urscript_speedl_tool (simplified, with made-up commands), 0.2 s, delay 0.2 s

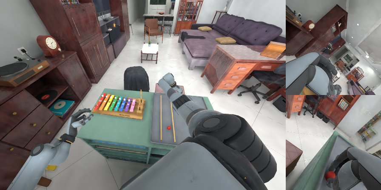R 313 652 625, 0 100 -1, 97 0 -22, 14, tips 16 30 123, 25 62 125, 6 60 124, -13 41 59. L -314 476 309, 75 0 66, 66 8 -75, 26, tips 17 -26 124, 25 -68 124, 6 -68 125, -13 -40 66. Base. Head -32 46. Camera 681, 0 72 70, 100 0 0

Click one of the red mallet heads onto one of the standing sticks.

right: speedl(in_tool([-0.003, -0.004, -0.098, 0.00, 0.00, -0.04]), a=5)
right: rq_move(255)
right: set_thumb([0.005, 0.000, -0.005])
right: set_index([0.000, 0.000, 0.000])
right: set_middle([0.000, 0.000, 0.000])
right: set_ring([-0.001, 0.005, -0.007])
left: speedl(in_tool([0.000, 0.000, 0.000, 0.00, 0.00, 0.00]), a=5)
left: rq_move(186)
left: set_thumb([0.000, 0.000, 0.000])
left: set_index([0.000, 0.000, 0.000])
left: set_middle([0.000, 0.000, 0.000])
left: set_ring([0.000, 0.000, 0.000])
set_base([0.000, 0.000, 0.00])
set_head([0.00, 0.00])
